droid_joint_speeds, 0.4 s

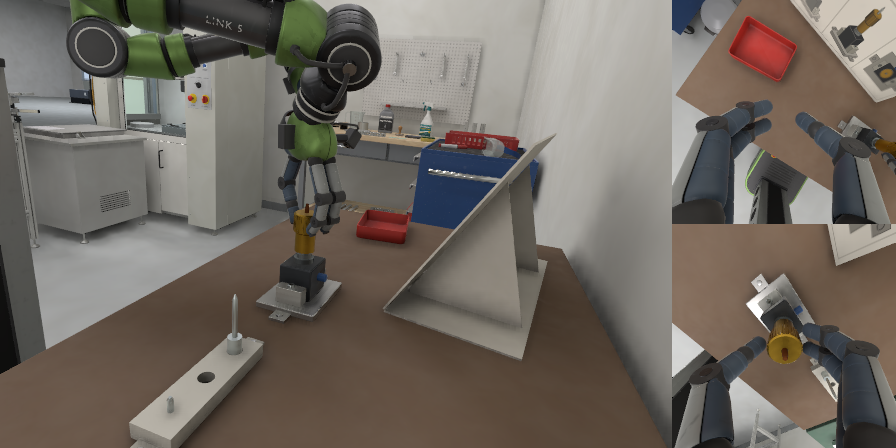R joints -26 36 45 33 -100 59, 556 78 126, 3 0 -100, 84 -54 3, 39, tips 0 -29 145, 12 28 147, -12 28 147. L joints 30 -7 116 45 -86 85, 488 350 218, 40 13 -91, 45 -89 7, 25, tips 0 22 145, 12 -21 146, -12 -21 146. Torso joints 829. Base. Camera 747 -446 296, -26 92 -30, 95 29 8

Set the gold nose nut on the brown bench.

[-0.01, -0.47, 0.76, 0.02, 1.02, 1.81, 0.69, 0.000, 0.000, 0.000, 0.000, 0.000, 0.000, 0.000, 0.000, 0.000, 0.00, 0.00, 0.00, 0.00, 0.00, 0.00, 0.79, 0.000, 0.000, 0.000, 0.000, 0.000, 0.000, 0.000, 0.000, 0.000, 0.000, 0.000, 0.000, 0.000]
